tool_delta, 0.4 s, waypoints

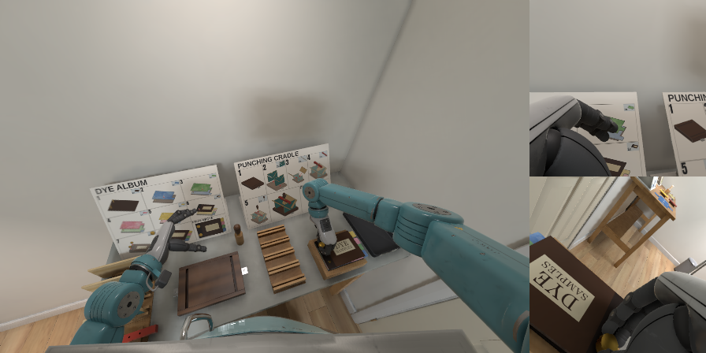R 210 641 277, 0 100 0, 26 0 -97, 13, tips 15 33 124, 24 61 125, 7 60 125. L -201 486 253, 58 63 51, 42 30 -85, 96, tips 15 12 123, 21 -106 124, 4 -106 125. Base. Camera 716, 0 72 70, 100 0 0

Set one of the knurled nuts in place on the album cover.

R501501501500499596488t501511497i499494498m500495497 L500500500500501499500 B500500500
